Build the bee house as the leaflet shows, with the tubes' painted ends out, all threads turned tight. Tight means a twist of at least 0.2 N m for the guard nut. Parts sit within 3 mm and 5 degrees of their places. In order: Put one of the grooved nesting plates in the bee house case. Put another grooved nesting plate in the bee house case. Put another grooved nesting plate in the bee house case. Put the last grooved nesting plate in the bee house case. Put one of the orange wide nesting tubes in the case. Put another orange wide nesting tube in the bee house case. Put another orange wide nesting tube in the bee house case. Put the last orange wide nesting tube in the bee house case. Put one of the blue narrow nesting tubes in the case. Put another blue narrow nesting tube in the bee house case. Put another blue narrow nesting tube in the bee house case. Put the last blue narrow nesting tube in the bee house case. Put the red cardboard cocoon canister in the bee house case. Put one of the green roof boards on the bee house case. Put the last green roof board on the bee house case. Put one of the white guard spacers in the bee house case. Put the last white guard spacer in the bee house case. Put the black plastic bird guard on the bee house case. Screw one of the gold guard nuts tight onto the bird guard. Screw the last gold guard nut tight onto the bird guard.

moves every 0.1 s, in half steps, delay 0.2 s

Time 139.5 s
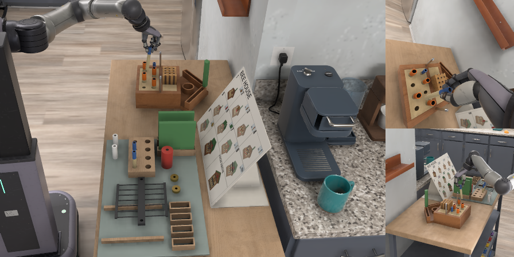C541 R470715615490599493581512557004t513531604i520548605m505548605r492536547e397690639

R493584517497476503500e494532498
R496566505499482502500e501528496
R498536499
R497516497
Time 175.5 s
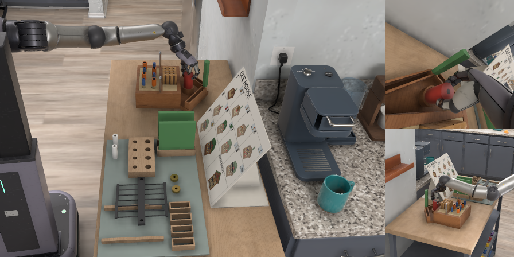C541 R511748621498600499586501448034t513516604i520562605m506562605r492536547e415711623

R497510497
R496510499
hold
R497502497
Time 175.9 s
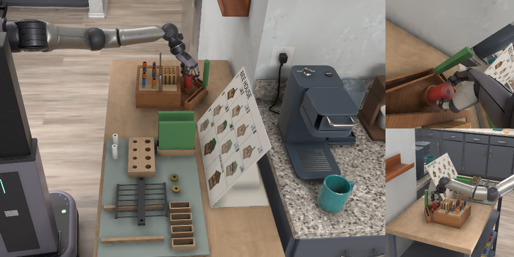C541 R511750621498600499586501448034t513516604i520562605m506562605r492536547e415712622

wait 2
Rt501511498i499495499m500495499
Rt500504500i500498500m500498500
Rt500499500i500501500m500501500
Rt500498500i500502500m500502500
Rt500497500i500503500m500503500
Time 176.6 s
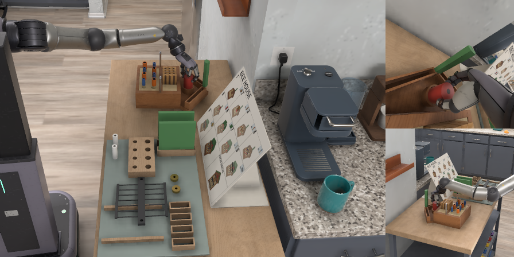C541 R511751621498600499586501448036t513514605i520563605m506564605r492536547e415713621

Rt500496500i500504500m500504500
hold
Rt500498500r500499504
Rt500497500i500504500m500503500
R499496498t500497500m500503500r500499504
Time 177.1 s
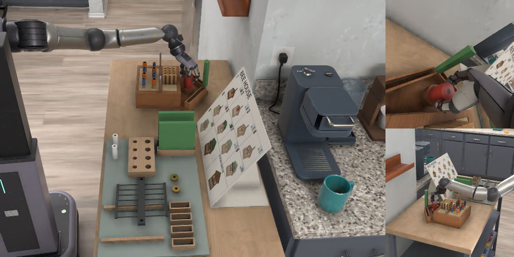C541 R511751621498600499586501448043t513511605i520567605m506567605r492536547e415713621

R499490498i500503500m500503500r500499505
R497476497
R496458493501502498500t500505500i500495500m500496500r500499504
R494434477501512498500t500512500i500487500m500488500
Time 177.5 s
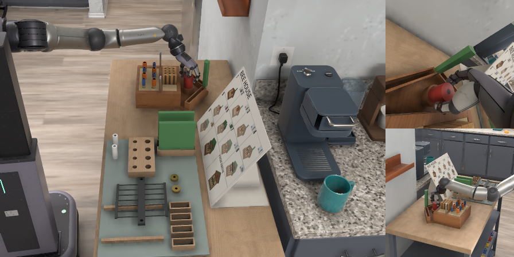C541 R511751621498600499586501448049t513508605i520570605m506570605r492534552e416712622

R492420458500524500500t500512500r500500501e513474500
R487428423500534500500t500503500i500499500m500499500e516482494
R483446395500538500500t500507498i499498499m500497499r500500498e516494488
R481464375502538501500t500499500i500499500m500499500r499500500e515500486
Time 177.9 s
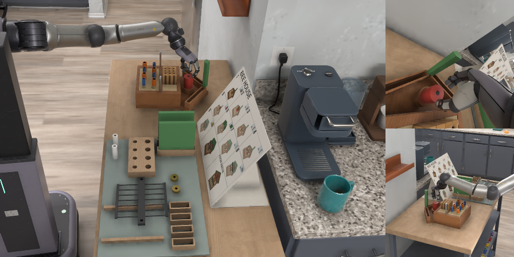C541 R510742619499600499582500443032t513517605i520560605m506561605r492533556e416709623

R479468368500538500500t500505499i499495499m499495499r500500499e520500481
R479470367500536500500t501508499i500494500m499495499r500500498e525498478
R479470368500536500500t500501500i500499500m500498500r500500501e528496475
R479472368500536500500t500502500r500500501e534492470
